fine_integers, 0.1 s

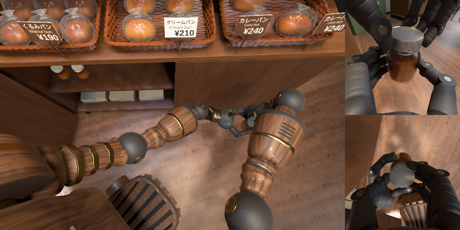R 692 -36 519, 0 0 -100, -21 -98 0, 42, tips 0 -31 144, 23 17 146, 0 28 145, -23 18 146. L 689 -33 461, 57 -79 -22, -81 -58 0, 49, tips 0 34 144, 23 -32 147, 0 -33 147, -23 -34 147. Camera 311 55 1254, 19 21 -96, 74 -68 0
69153,-3633,51916,-31223,3353,61,4155,0,-3078,14440,2303,1692,14577,0,2847,14538,-2303,1774,14581,68921,-3322,46091,18550,-9516,14838,4930,0,3391,14352,2303,-3158,14681,0,-3309,14692,-2303,-3381,14666

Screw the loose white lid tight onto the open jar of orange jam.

69174,-3748,51906,-31218,3589,36,2843,0,-3178,14440,2303,1792,14577,0,2947,14538,-2303,1874,14581,68920,-3222,46124,18659,-9358,14979,3435,0,283,13349,2303,-1036,14063,0,-1019,14092,-2303,-1209,14130
